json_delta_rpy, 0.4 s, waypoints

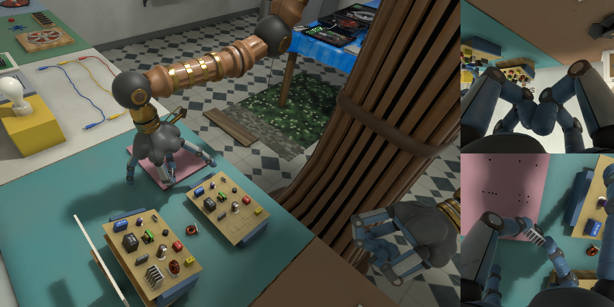R 596 -188 56, -19 8 -98, 40 92 0, 29, tips 0 -24 178, 122 0 174, 0 24 178, -122 0 174. L 397 274 138, 73 -26 -63, -18 82 -54, 1, tips 0 8 97, 5 -5 106, 0 -13 125, -9 4 118. Base. Camera 756 315 652, -42 -58 -70, -84 53 6

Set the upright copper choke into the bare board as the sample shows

{"right": {"position": {"x": -17.4, "y": -59.0, "z": 0.1}, "rotation": {"roll": -0.2, "pitch": 0.3, "yaw": 0.0}, "grip": 0.07, "thumb": {"thumb_x": 0.0, "thumb_y": 7.9, "thumb_z": -3.9}, "index": {"index_x": -6.7, "index_y": 0.0, "index_z": 2.2}, "middle": {"middle_x": 0.0, "middle_y": -11.2, "middle_z": -5.4}, "ring": {"ring_x": 6.0, "ring_y": 0.0, "ring_z": 2.9}}, "left": {"position": {"x": 0.2, "y": -0.3, "z": 0.0}, "rotation": {"roll": -0.3, "pitch": -0.5, "yaw": 0.1}, "thumb": {"thumb_x": 0.0, "thumb_y": 4.0, "thumb_z": 68.0}, "index": {"index_x": 4.0, "index_y": 3.5, "index_z": -78.5}, "middle": {"middle_x": 1.0, "middle_y": 1.0, "middle_z": -99.0}, "ring": {"ring_x": -3.0, "ring_y": -6.0, "ring_z": -94.5}}, "base": {"forward": -0.4, "left": 0.2, "turn_left": 0.0}}
